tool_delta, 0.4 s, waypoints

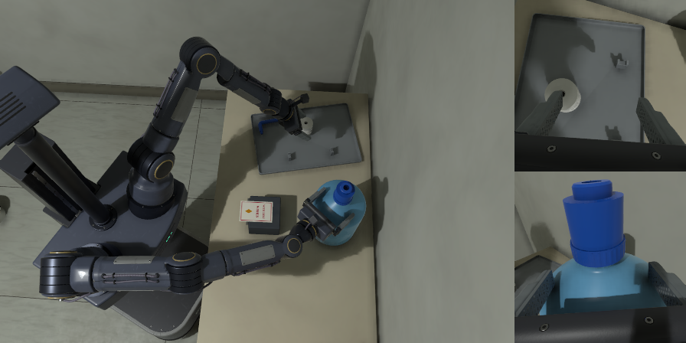R 227 1330 516, 71 20 67, 69 0 -73, 110. L 149 1415 850, 56 82 7, 14 -1 -99, 86. Base. Camera 1565, -2 90 43, 100 2 0

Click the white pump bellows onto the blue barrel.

R490497501501498500500 L462441540497512508500 B500500500
